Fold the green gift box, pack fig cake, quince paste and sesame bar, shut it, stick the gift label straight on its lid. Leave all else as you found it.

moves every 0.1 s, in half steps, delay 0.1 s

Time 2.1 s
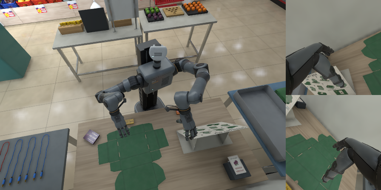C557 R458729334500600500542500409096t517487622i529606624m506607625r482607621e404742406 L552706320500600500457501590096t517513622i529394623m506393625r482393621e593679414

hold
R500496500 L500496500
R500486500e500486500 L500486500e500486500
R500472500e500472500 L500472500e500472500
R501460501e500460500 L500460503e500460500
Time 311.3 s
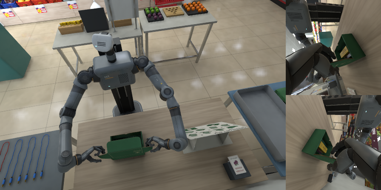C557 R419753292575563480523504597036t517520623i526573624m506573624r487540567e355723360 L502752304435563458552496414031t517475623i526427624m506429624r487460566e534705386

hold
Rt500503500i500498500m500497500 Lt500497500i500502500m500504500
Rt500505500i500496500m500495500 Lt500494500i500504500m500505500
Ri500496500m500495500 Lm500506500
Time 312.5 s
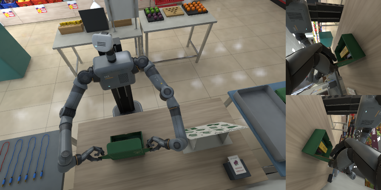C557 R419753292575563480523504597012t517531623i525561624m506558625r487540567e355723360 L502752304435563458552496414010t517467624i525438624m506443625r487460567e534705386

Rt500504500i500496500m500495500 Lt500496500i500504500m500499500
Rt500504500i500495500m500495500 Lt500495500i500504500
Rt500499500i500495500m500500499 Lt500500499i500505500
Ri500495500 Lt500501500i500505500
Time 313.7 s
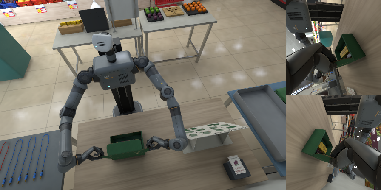C557 R420753292575563479524504597000t517539623i524552623m506553625r487540561e355724360 L502752304436563457554496416000t516459622i524446624m506444624r487460562e534705386

R499500516499536499500 L496502516499464501500r500500497
R500500517500538497500r500501497 L495502517499462501500
R499502518500538497500 L495504517499462501500t506471485r500499498
R499504521497536497500e452514559 L493504521497464500500
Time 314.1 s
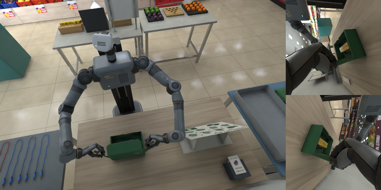C557 R420753294568562461548504588000t516538623i524552623m506554625r487541558e347729369 L501752307448562441573496432000t516459622i524446624m506443624r487460559e548706399

R501504525496532499500i499487494m500481489r500501499 L491506524496468502500
R502506527497530497500 L488508524496470502500r500499499
R506506528496530496500 L485508524496470502500
R511508529496530496500 L481510523496470502500
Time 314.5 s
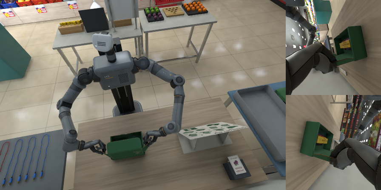C557 R421753299558559445566505575000t516538623i524552623m506554625r487542557e338731381 L499752311462560429587495450000t516459622i524446624m506443624r487458557e556707412

R515508531494528497500 L475510523493472502500
R519510529493526496500 L471512522493474502500
R523512528491526495500 L467514521490474502500
R526516528490528493500 L465516519487474502500
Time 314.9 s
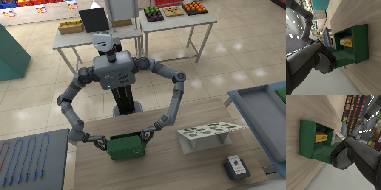C557 R424754305547555431580507560000t516539622i524552623m506552624r486542557e333734392 L494753316477555420595494469000t516459622i524446624m506445623r487458557e561707422

R527518526487530490500 L462520516486472503500
R529520525484530490500 L462522514483470503500
R529520522483530489500 L465524511480470503500
R527522518480530486500t505528486i499484492m500483489r500501500 L468524508479472505500i498520491m500511494r500499499
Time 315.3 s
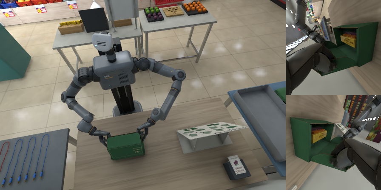C557 R428757311533544417591507540000t517540622i524553624m506551624r486542557e334740405 L488755320495544410599493491000t517458622i524444625m506446623r487458557e562710429

R519526518476520488500 L473528513475482503500
R507528518472510492500 L482532516472492501500
R500532520472504495500 L488534519470498496500
R499532518473502496500 L492534517472498495500
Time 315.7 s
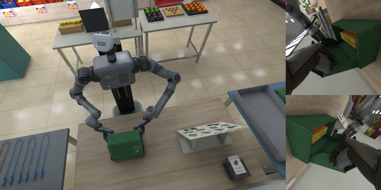C557 R431761315525526407596505527000t518540622i524554624m506551624r486543556e342750421 L484759323505526404600496504000t518457622i524443625m506446623r486457556e556727438

R496532516477502498500t503527487 L498536514477498495500t504473487i498522490
R498534514484504496500 L499536513483496498500
R497532511487504496500 L497534511486494500500
R495532509489506495500 L500532511489492503500
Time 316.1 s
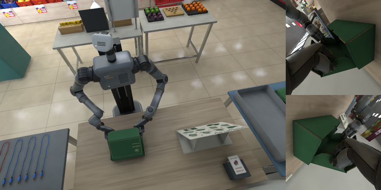C557 R430766319523511403597506523000t518540622i524554624m506551624r486543556e342749428 L484765327508511401600494508000t518458622i524443625m506446623r486457556e535750456

R493530507488506492500 L503532508489492503500
R493528504490506493500 L504530507487492502500
R496520502493504496500 L504520501492494503500
L501510499499498501500
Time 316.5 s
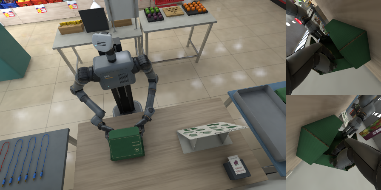C557 R428771321519501402598503519000t517540622i524553624m506552624r486543556e342748431 L485770329513502401599497513000t517458622i524445625m506446623r486457556e515759465

hold
hold
hold
hold
Rt502517493i499490496m500489494
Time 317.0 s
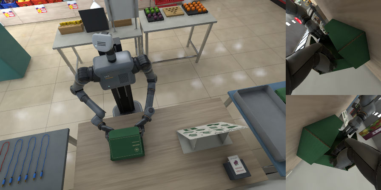C557 R428771321519500402598503519000t517539622i524553624m506552624r486543556e342748431 L485770329514501401599497514000t517458622i524445625m506446623r486457556e512759466

Rt500503499i500498499m500498499
Rt500499500i500501500m500501500
Rt500499500i500502500m500501500
Rt500499500i500502500m500502500
Rt501499500i500503500m500503500
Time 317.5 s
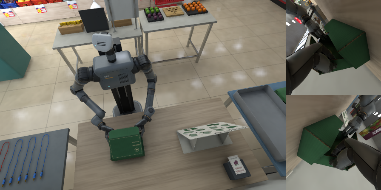C557 R428771321519500402598503519001t516536623i524554624m506553625r486543556e342748431 L485770329514501401599497514000t517458622i524445625m506446623r486457556e512759466

Rt501493500i501508501m500510500r500499503
Rt501486500i501514501m500515500r500498506
Rt501485500m500513500r500497507
Rt500493500r500499506
